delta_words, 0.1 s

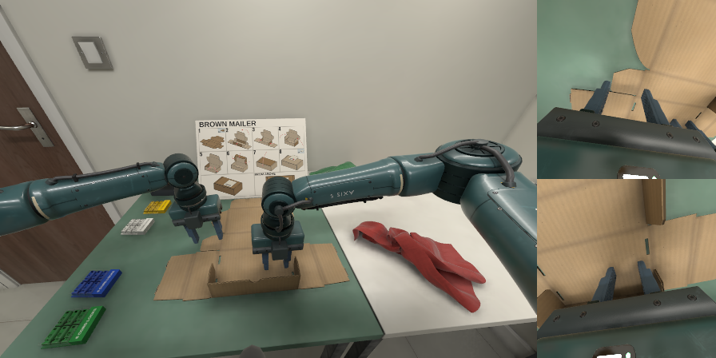R 19 413 273, 0 100 1, 99 0 11, 39. L -167 391 338, 10 99 1, 99 -10 11, 56. Base. Camera 428, 0 52 85, 100 0 0

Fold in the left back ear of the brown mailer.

R down 12 tipaway 0 open 1 L down 1 away 2 tipaway 0 B500500500
